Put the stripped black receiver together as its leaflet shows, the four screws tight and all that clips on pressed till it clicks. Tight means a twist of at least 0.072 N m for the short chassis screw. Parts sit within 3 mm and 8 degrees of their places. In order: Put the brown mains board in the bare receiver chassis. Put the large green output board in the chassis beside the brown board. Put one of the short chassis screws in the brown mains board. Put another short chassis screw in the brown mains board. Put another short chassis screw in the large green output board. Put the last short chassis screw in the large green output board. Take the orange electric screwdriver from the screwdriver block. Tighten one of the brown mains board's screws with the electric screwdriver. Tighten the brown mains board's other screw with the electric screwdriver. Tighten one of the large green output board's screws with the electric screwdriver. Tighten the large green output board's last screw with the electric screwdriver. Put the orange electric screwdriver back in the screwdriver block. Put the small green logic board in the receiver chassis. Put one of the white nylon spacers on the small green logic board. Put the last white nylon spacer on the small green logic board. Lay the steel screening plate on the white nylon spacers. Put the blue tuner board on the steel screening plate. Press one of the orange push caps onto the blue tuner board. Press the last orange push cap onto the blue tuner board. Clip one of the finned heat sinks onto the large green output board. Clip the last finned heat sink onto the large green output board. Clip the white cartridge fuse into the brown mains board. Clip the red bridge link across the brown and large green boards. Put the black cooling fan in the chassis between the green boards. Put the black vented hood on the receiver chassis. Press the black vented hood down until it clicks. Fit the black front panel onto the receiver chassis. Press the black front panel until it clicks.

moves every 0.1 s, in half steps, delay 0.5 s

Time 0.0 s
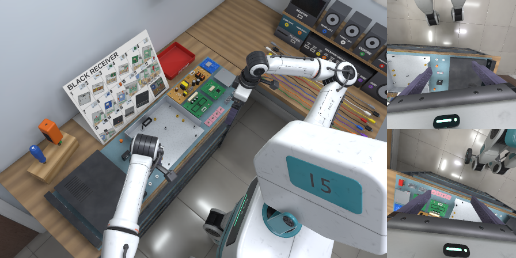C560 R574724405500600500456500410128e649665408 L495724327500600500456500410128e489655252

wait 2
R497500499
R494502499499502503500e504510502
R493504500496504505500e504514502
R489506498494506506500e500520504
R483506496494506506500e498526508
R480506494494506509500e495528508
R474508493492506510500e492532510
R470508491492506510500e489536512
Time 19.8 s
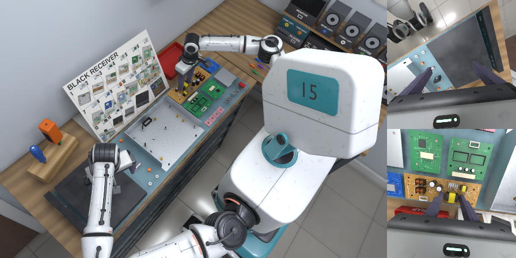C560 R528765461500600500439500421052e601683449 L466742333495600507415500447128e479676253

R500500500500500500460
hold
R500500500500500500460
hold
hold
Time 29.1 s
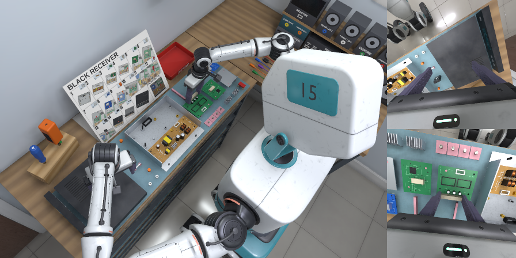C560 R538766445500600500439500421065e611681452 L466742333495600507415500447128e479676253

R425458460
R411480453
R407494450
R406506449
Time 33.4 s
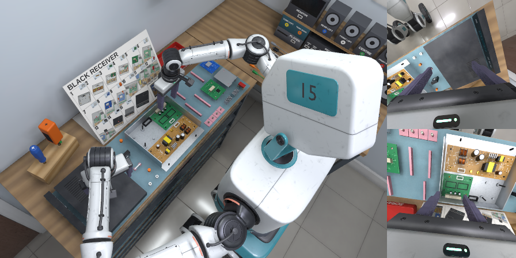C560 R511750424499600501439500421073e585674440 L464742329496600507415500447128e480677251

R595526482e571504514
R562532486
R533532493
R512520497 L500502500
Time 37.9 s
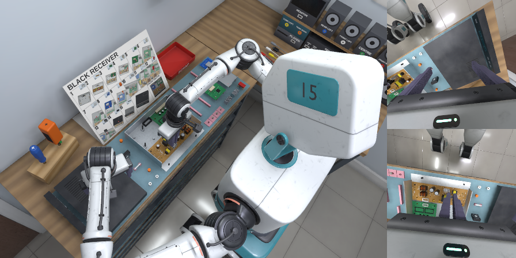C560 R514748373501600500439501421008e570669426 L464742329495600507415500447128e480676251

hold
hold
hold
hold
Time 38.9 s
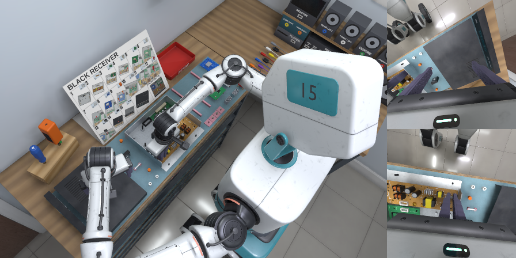C560 R507763367500600500439500421008e561679415 L464742330495600507415500447128e480677251

hold
hold
R500506500500500500510
R500506500500500500508
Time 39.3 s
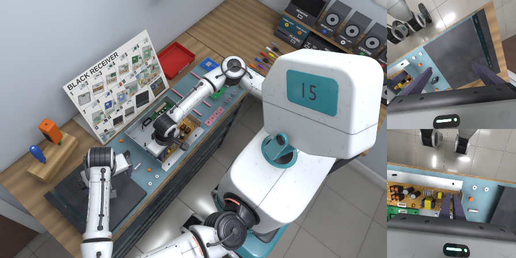C560 R507766367500600500439500421008e561681416 L464742330495600507415500447128e480677251

hold
hold
hold
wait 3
R500482500
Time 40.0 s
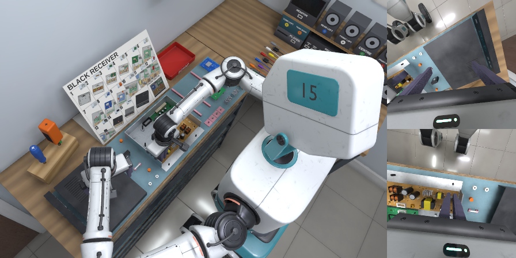C560 R507767367500600500439500421008e561681415 L464742329495600507415500447128e480677251

R501458502
R507430507
R519416519e521446522
R544434543
R566464567499500498504
R578484578
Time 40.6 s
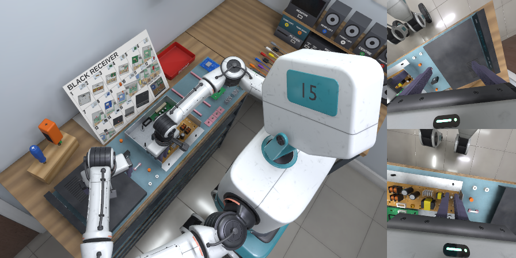C560 R507766367500600500439500421016e561681416 L464742330495600507415500447128e480677251

R582496580
R582500580e589488569
R583502582
R582502580
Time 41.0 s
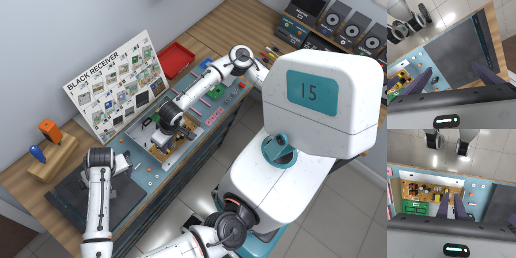C560 R512750372499600501439500421016e567671422 L464742329496600507415500447128e480677251

R582502580
R582502580
R582506580
R576516575e606512520
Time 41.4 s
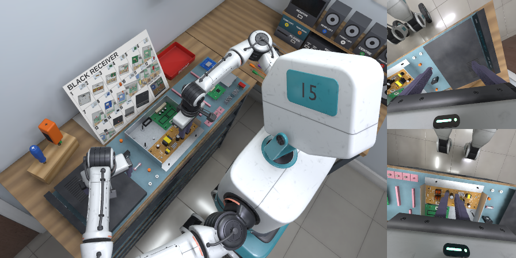C560 R529748389499600500439499421020e585669439 L464742330496600507415500447128e480676251

R565526565e590514511
R541530542502500499500
R520530520
R507520507
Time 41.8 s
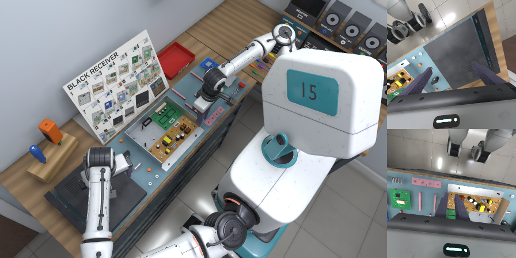C560 R547748407499600499439499421020e609670450 L464742330496600507415500447128e480676251

hold
hold
hold
R500516500
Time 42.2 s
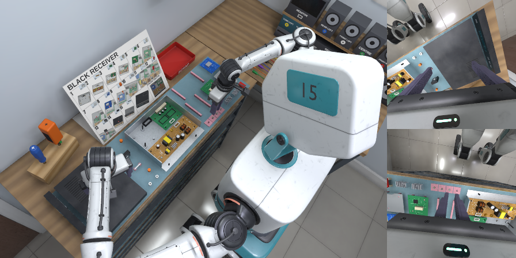C560 R561753421499600499439499421020e628674453 L464742330496600507415500447128e480677251

R499534498
R499548498
R500552500
R500542500
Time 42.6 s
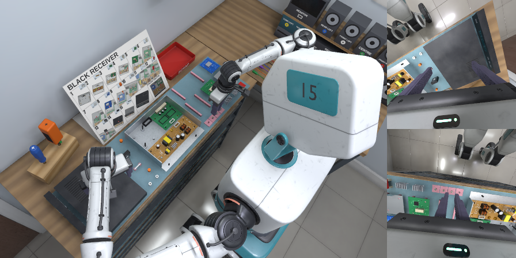C560 R562755422500600500439500421020e629675453 L464742330495600507415500447128e480677251

R500528500
R500514500
hold
hold
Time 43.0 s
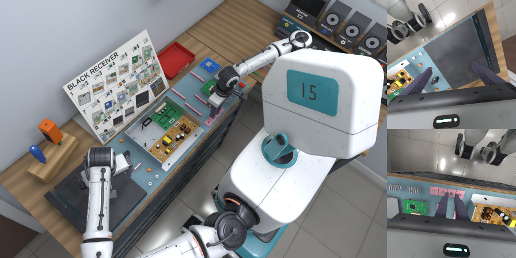C560 R562764421500600500439500421020e628678454 L464742330495600507415500447128e480676251

R500498500500500500480
hold
R500500500
hold
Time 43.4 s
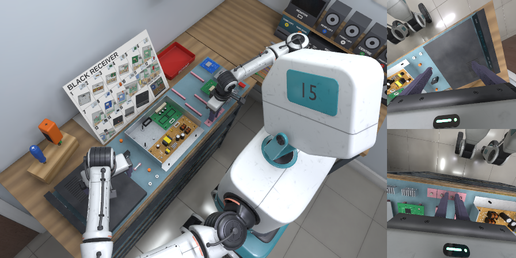C560 R562769421500600500439500421020e627681454 L464742330495600507415500447128e480677251

hold
hold
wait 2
R500476500e504484500
R499450498e506472498
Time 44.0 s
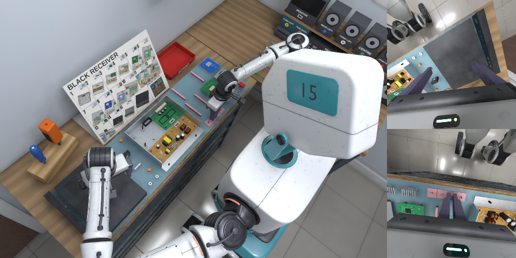C560 R562769421500600500439500421008e627681454 L464742330495600507415500447128e480677251

R492420498e500464496
R476408496e488462496
R438430488e444468493
R400462481e395474484
R381490477e381488477
R383510477e389504471
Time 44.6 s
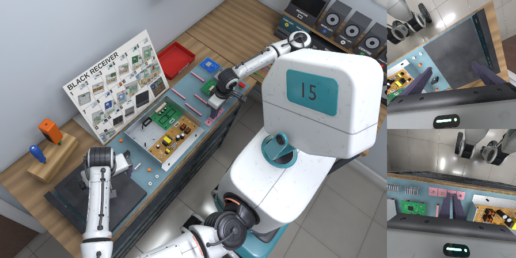C560 R562763421500600500439500421008e627678454 L464742330495600507415500447128e480676251

R410544482e416524476
R439570487e440534481
R468568494
R491550501
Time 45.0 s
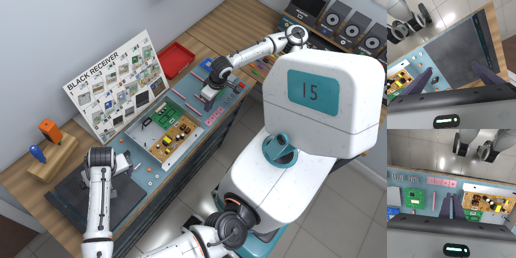C560 R549748419501600500439500421008e615670452 L464742330495600507415500447128e480676251

R501528502
hold
hold
hold
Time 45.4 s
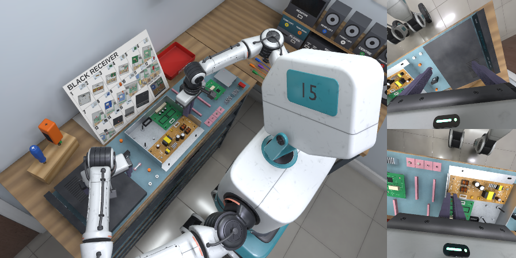C560 R529756415501600500439501421008e595674446 L464742330495600507415500447128e480676251

R500506500
R500514500
R499514498
R500512500
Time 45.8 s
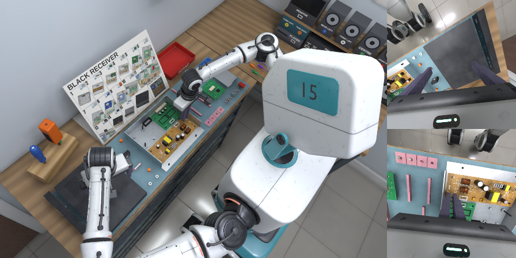C560 R528763415500600500439500421008e594678446 L464742330495600507415500447128e480676251

R500510500
R500510500
hold
hold
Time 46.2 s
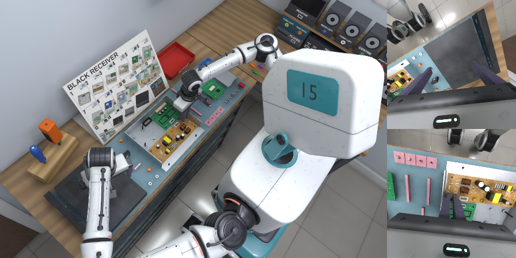C560 R528765414500600500439500421008e594679446 L464742330495600507415500447128e480676251

hold
R500506500500500500510
R500506500500500500508
hold
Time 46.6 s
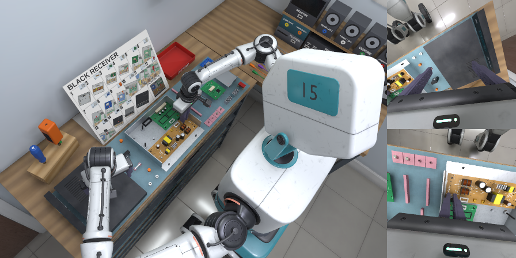C560 R528766414500600500439500421008e593680446 L464742329495600507415500447128e480676251

hold
hold
hold
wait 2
R500480500
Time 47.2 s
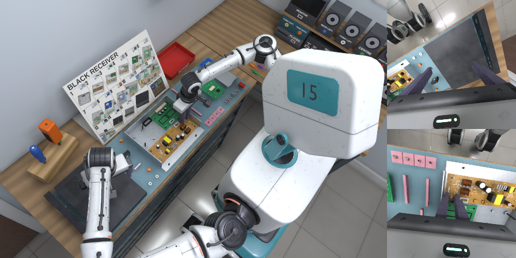C560 R528767414500600500439500421018e593680446 L464742329495600507415500447128e480676251

R501456502
R510430505
R530420509e538456511
R561438521e565462520
R591466532500500500504e594482528
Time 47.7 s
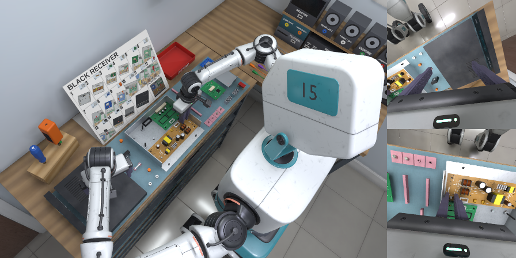C560 R528767414500600500439500421016e593680446 L464742329495600507415500447128e480676251

R606488537e610498527
R609500537e614506519
R603512534e609514511
R590524530e595520504
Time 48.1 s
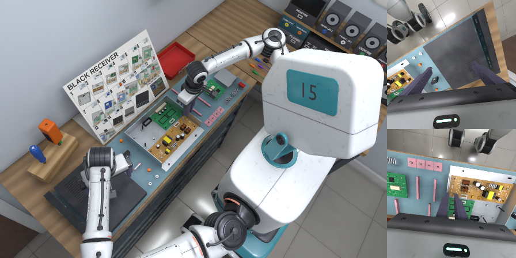C560 R533752416500600501439500421016e598673447 L464742329496600507415500447128e480676251

R561530521
R530530509
R511518502
hold
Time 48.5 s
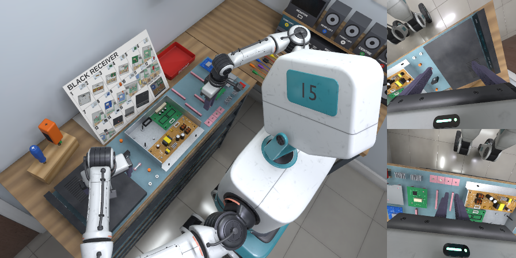C560 R556749424499600500439500421020e622671453 L464742330496600507415500447128e480677251

hold
R500502500
R500504500
R500516500
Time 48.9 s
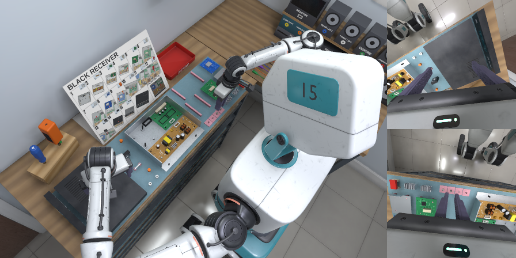C560 R567755428499600500439500421020e637675453 L464742330495600507415500447128e480676251

R500532500
R501548502
R498554501
R500542500
R500526500
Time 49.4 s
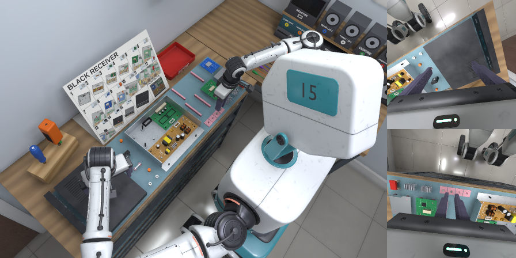C560 R567756428500600500439500421020e637676453 L464742329495600507415500447128e480677251

R500512500
R500504500
hold
R500500500500500500480
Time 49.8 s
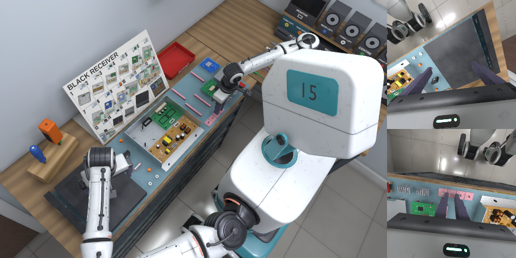C560 R567765428500600500439500421020e635680454 L464742330495600507415500447128e480677251

hold
hold
hold
hold
hold
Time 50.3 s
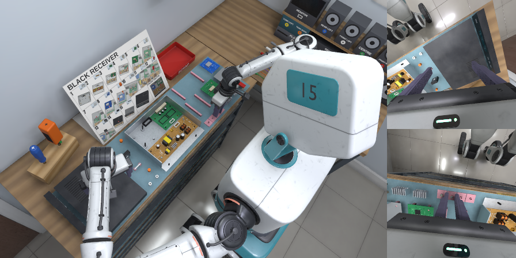C560 R567769428500600500439500421020e635681454 L464742330495600507415500447128e480676251

R500476500
R498450501e506472498
R493422497
R481408496
R443426489
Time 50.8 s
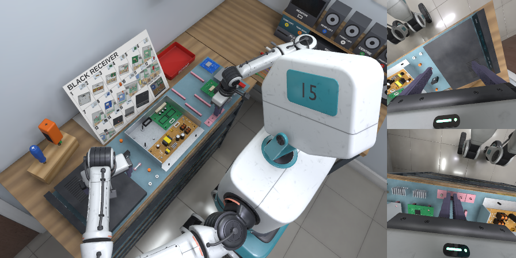C560 R567769428500600500439500421008e635681454 L464742330495600507415500447128e480677251

R404454483
R383480480e381480488
R379496478e382488478
R380506479e384500470
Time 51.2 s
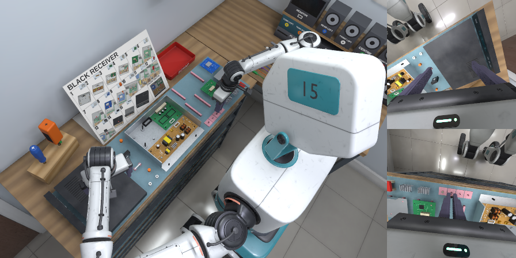C560 R566758428499600501439500421008e636676453 L464742330495600507415500447128e480676251

R386520481e396510467
R410550486
R444574491
R475570497
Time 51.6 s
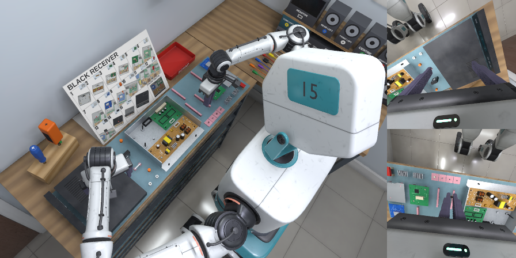C560 R548747424501600500439501421008e617670452 L464742329495600507415500447128e480676251

R494552502
R499528503
R501510502
hold
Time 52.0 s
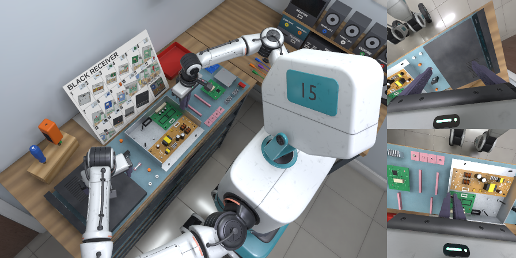C560 R524752420501600500439501421008e594673445 L464742329495600507415500447128e480676251

hold
R500500500
hold
hold
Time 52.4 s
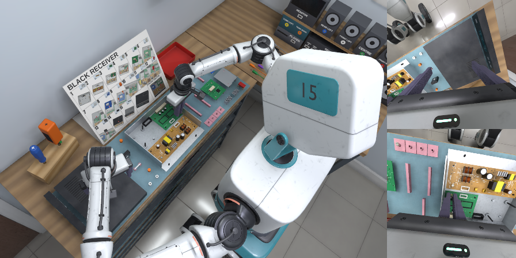C560 R521763420500600500439500421008e590679444 L464742330495600507415500447128e480676251

R500506500
R500512500
R500514500
R500512500
R500510500
R500508500
R498506501
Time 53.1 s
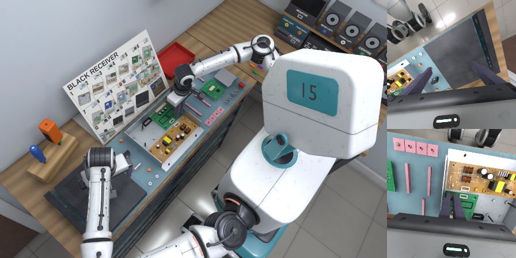C560 R521764420500600500439500421008e590679444 L464742329495600507415500447128e480677251

hold
hold
R500506500500500500510
R500506500500500500508
